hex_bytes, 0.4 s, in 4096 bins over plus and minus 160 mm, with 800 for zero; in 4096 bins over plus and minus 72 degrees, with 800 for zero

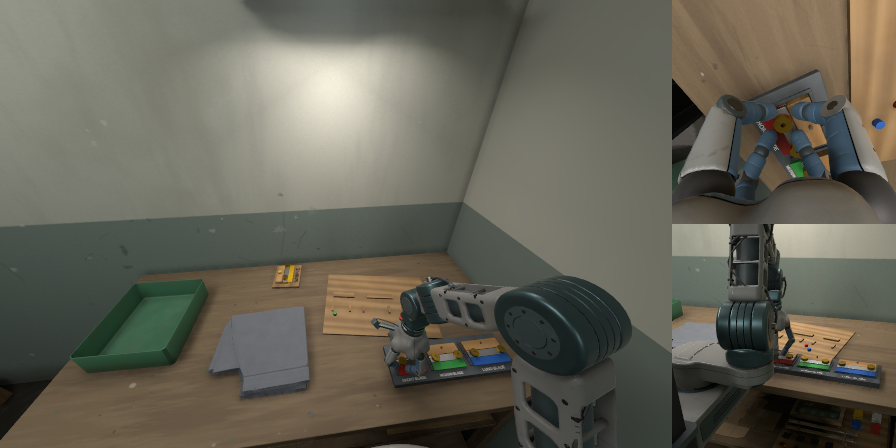R 205 712 370, 0 100 0, 89 0 46, 34, tips 0 -26 157, 26 0 158, 0 27 157, -27 0 158. Base. Camera 770, 0 52 85, 100 0 0

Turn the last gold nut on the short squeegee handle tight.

804801803802806278CA4800800800800800800800800800800800800800800800
